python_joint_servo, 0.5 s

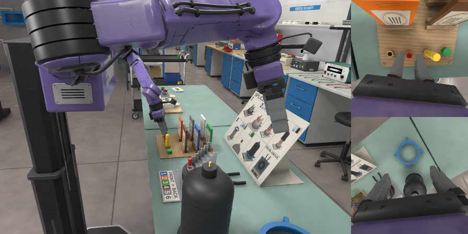R joints 143 71 45 104 63 95 19, 531 -416 395, 32 -12 -94, -35 -94 0, 94. L joints 58 71 75 132 12 70 52, 345 226 65, 29 -4 -96, -15 -99 0, 28. Torso joints 840. Base. Camera 250 -860 583, 13 92 -38, 99 -13 2
right.servo_j([2.499, 1.245, 0.789, 1.810, 1.093, 1.662, 0.329])
right.gripper.move(0.094)
left.servo_j([1.012, 1.240, 1.315, 2.308, 0.210, 1.222, 0.901])
left.gripper.move(0.028)
torso.move(0.840)
base.move(0.000, 0.000, 0.000)

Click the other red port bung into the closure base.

right.servo_j([2.500, 1.244, 0.790, 1.809, 1.094, 1.664, 0.328])
left.servo_j([0.946, 1.191, 1.318, 2.230, 0.167, 1.173, 0.944])
torso.move(0.839)
